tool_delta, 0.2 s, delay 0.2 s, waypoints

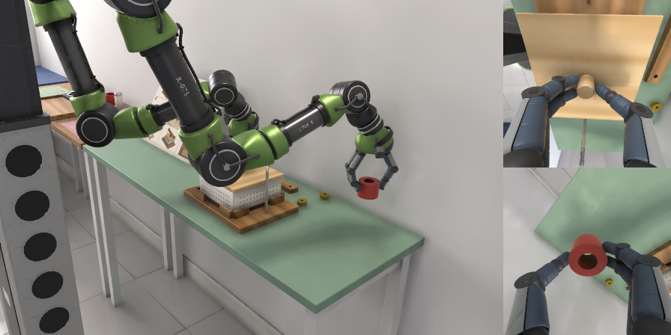R 301 483 1049, 1 100 1, -100 1 -2, 43, tips 0 -30 145, 12 29 146, -12 29 146. L -21 501 1212, -4 100 -1, 83 4 56, 24, tips 0 20 144, 12 -20 146, -12 -21 146. Base. Camera 631, 0 39 92, 100 -1 0

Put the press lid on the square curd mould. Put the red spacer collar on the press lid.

R445603470499500493485t500520495i500483495m500482494 L503502481500500500522t500511501i500489500m500490500 B500500500
